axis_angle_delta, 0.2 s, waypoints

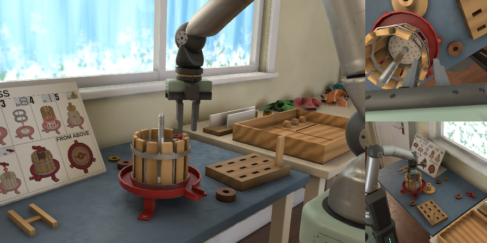R 102 -437 195, 0 -1 -100, -84 54 0, 26. Base. Camera 787 207 434, -70 -67 -23, -70 71 3

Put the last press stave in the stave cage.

position: -7.5 2.0 0.8; rotation: 0.03 0.00 -1.00 15.0; gripper: 2.9
